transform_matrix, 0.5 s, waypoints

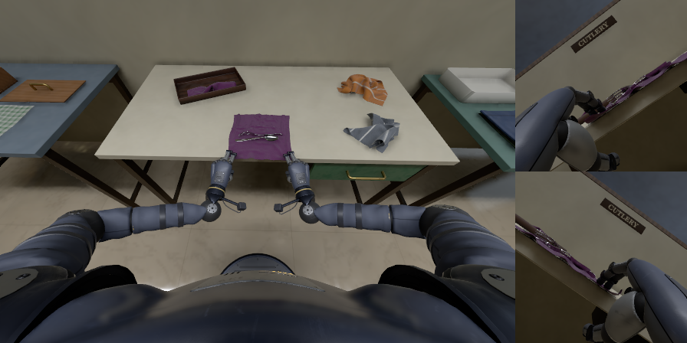R 525 -123 820, 79 14 -59, 58 10 81, 61, tips 15 10 124, 24 85 125, 6 86 126, -10 40 66, -21 39 60. L 531 104 821, 80 -15 -59, -58 10 -81, 61, tips 15 -9 124, 24 -85 125, 6 -85 125, -10 -40 66, -22 -39 59. Base. Head 0 57. Camera 119 0 1402, 54 0 -84, 0 -100 0
right matrix: -0.168 0.583 0.795 0.525 0.986 0.097 0.138 -0.123 0.003 0.806 -0.591 0.820; gripper: 0.061; thumb: 0.015 0.010 0.124; index: 0.024 0.085 0.125; middle: 0.006 0.086 0.126; ring: -0.010 0.040 0.066; little: -0.021 0.039 0.060
left matrix: -0.179 -0.579 0.796 0.531 -0.984 0.101 -0.147 0.104 0.005 -0.809 -0.587 0.821; gripper: 0.061; thumb: 0.015 -0.009 0.124; index: 0.024 -0.085 0.125; middle: 0.006 -0.085 0.125; ring: -0.010 -0.040 0.066; little: -0.022 -0.039 0.059
base: 0.000 0.000 0.000
head: 0.000 1.001

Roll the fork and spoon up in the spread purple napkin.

right matrix: -0.168 0.563 0.809 0.516 0.986 0.096 0.138 -0.123 0.000 0.821 -0.571 0.820; gripper: 0.059; index: 0.024 0.084 0.125; middle: 0.006 0.082 0.125
left matrix: -0.179 -0.565 0.806 0.521 -0.984 0.100 -0.148 0.104 0.003 -0.819 -0.573 0.820; gripper: 0.059; index: 0.024 -0.084 0.125; middle: 0.006 -0.083 0.125; little: -0.021 -0.039 0.059
